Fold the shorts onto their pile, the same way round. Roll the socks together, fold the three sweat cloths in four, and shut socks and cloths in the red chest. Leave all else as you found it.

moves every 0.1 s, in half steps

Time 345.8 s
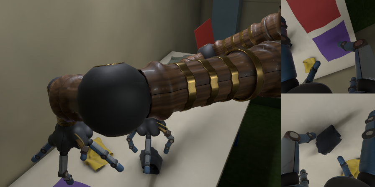C528 R502694489500600500401500512109t500435679i643500660m500565679r357500661e576618563 L441658426500600500480500402089t500554679i646500657m500446679r354500658e489547341

hold
hold
hold
R504498502
R504498504 L504496504
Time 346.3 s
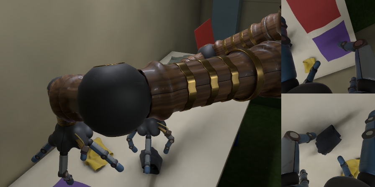C528 R503694489500600500401500512109t500435679i643500660m500565679r357500661e577618563 L441658426500600500480500402089t500554679i646500657m500446679r354500658e489547341

hold
hold
hold
R502518500t500505500i503500498m500496500r497500497
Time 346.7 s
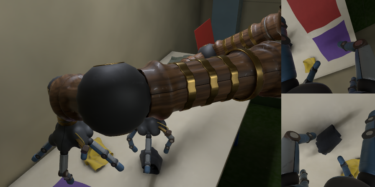C528 R503694490500600500401500512109t500435679i643500660m500565679r357500661e577618563 L442657426500600500480500402089t500554679i646500657m500446679r354500658e489547342

R500538500t500504500i502500498m500495500e498508488
R500544500t500511498i499500501m500485498r500500499
R500542502t500502500i501500499m500497500r496500496
R502536502i501500499r497500497
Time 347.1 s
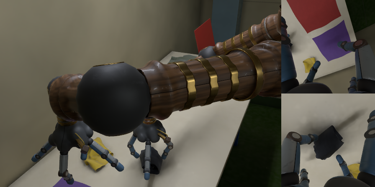C528 R502703490500600500401500512091t500444678i645500659m500555678r360500663e577621561 L441657426500600500480500402089t500554679i646500657m500446679r354500658e489547342

R504526502m500505501r497500497
R504522500t500498500i503500497
R502522500
R502514500r496500497
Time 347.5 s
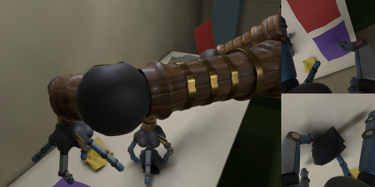C528 R502709490500600500401500512099t500440679i643500660m500559679r362500665e578623559 L442657426500600500480500402089t500554679i646500657m500446679r354500658e489547342

Rr495500496
hold
Rr495500496
Rt500512501i504500496m500493501r496500496
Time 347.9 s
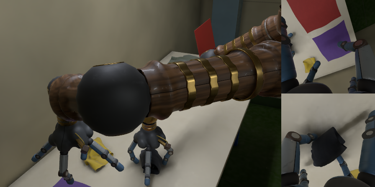C528 R502710489500600500401500512100t500440679i643500660m500559679r358500661e579624559 L441657426500600500480500402089t500554679i646500657m500446679r354500658e489547342

Rt500507503i503500497m500495502r497500498
Rt500508503i489500509m500495502r511500509
Rt500508502m500495501
Rt500508502i489500508m500495501r511500508
